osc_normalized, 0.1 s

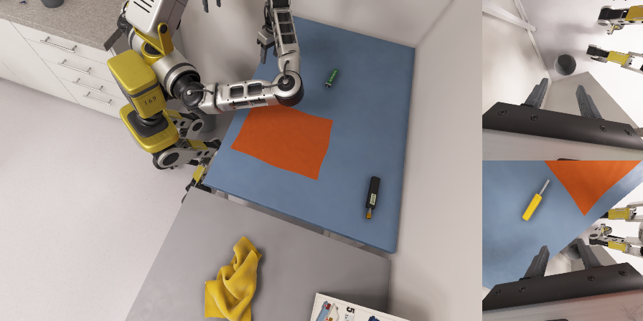R 400 -191 1006, 0 0 -100, -100 0 0, 55. L 400 189 1006, 0 0 -100, -100 0 0, 55. Base. Camera -201 -731 1719, 29 32 -90, 78 -62 3

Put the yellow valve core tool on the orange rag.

[0.000, 0.000, 0.000, 0.000, 0.000, 0.000, 0.00, 0.000, 0.000, 0.000, 0.000, 0.000, 0.000, 0.00, 0.036, 0.003, -0.086]
